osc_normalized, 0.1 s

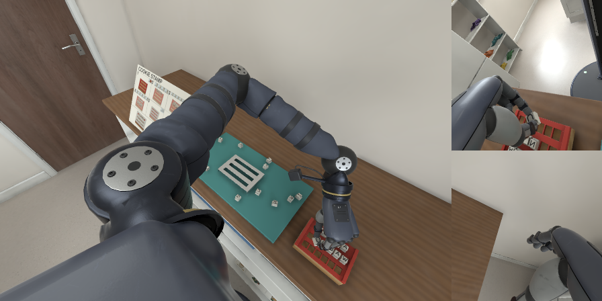R 486 -199 471, 0 0 -100, 100 0 0, 96, tips 15 -12 123, 21 106 124, 4 106 125, -13 107 122, -28 104 102. L 392 82 123, -3 -3 -100, 51 86 -4, 2, tips 15 -36 124, 16 -60 125, 6 -45 63, -10 -43 56, -22 -42 51. Base. Head 59 47. Camera 92 68 651, 35 58 -73, 85 -52 0

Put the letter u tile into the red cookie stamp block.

[0.000, 0.000, 0.000, 0.000, 0.000, 0.000, -1.00, 0.000, 0.000, 0.000, 0.000, 0.000, 0.000, 0.000, 0.000, 0.000, 0.000, 0.000, 0.000, 0.000, 0.000, 0.000, 0.039, -0.008, -0.059, -0.003, 0.003, -0.223, 1.00, 0.000, 0.000, 0.000, 0.000, 0.000, 0.000, 0.000, 0.000, 0.000, 0.000, 0.000, 0.000, 0.000, 0.000, 0.000, 0.000, 0.000, 0.000, 0.000, 0.000]
